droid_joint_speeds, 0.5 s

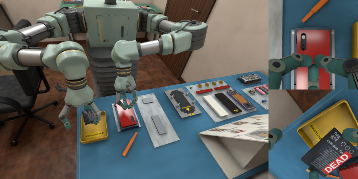R joints 90 38 -84 109 116 -114 -8, 524 -174 914, 22 -4 -97, -42 90 -13, 95, tips 0 -61 146, 52 28 146, -40 25 147. L joints 101 13 -104 115 -140 99 18, 483 3 892, 42 2 -91, 50 -84 21, 4, tips 0 10 144, 9 -5 143, -9 -5 143. Torso joints 292. Base. Camera 806 -85 1345, -66 24 -71, 25 96 9

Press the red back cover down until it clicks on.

[0.00, 0.00, 0.00, 0.00, 0.00, 0.00, 0.00, 0.43, 0.000, 0.000, 0.000, 0.000, 0.000, 0.000, 0.000, 0.000, 0.000, -0.04, 0.00, -0.03, 0.00, -0.04, -0.02, 0.03, 0.89, 0.000, 0.012, 0.006, 0.013, -0.006, 0.009, -0.013, -0.006, 0.009, 0.000, 0.000, 0.000, 0.000]
